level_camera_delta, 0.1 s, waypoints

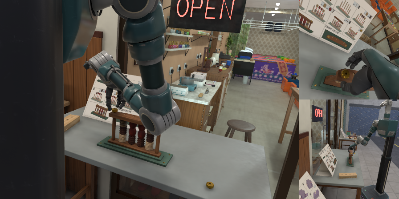R -123 317 927, -2 100 -2, 58 2 81, 41, tips 15 19 124, 24 75 125, 6 75 125, -10 40 65, -21 39 59. Base. Camera 504, 3 28 96, 100 -9 0

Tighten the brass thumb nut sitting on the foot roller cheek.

R501495500500471500501t500500500i500500500m500500500r500500501l500500500 B500500500
